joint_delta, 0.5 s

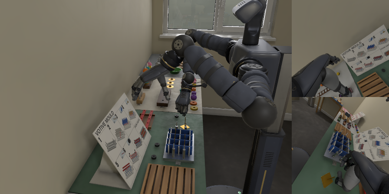R joints 102 43 -145 131 27 -15 49, 327 -100 93, -1 3 -100, 22 98 2, 5, tips 18 32 106, 18 62 108, 6 43 74, -10 40 66, -22 39 60. L joints 91 85 -58 116 86 -87 30, 449 399 427, 0 0 -100, -100 0 0, 96, tips 15 12 123, 21 -106 124, 4 -106 125, -13 -107 122, -28 -104 102. Torso joints 754. Base. Camera 319 1250 813, 16 -90 -41, -98 -17 -1

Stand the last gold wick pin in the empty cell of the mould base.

R488504484463659544263500t500500500i500500500m500500500r500500500l500500500 L499501500500500501499500 B500500500
